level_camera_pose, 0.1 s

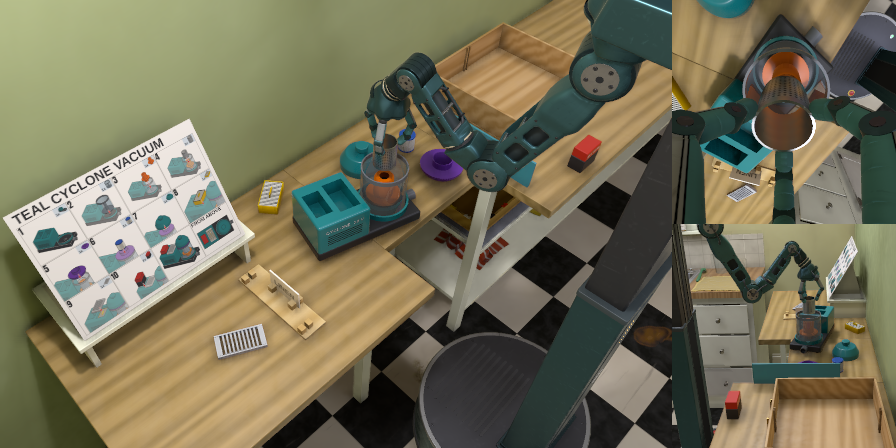R 118 994 1134, 0 100 -1, 63 0 -77, 53, tips 0 -35 152, 30 17 152, -30 17 152. Base. Camera 2096, 0 75 66, 100 0 0
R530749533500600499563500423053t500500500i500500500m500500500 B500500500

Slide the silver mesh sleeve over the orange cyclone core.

R530750533500600500563500423038t500508498i490494496m511494497
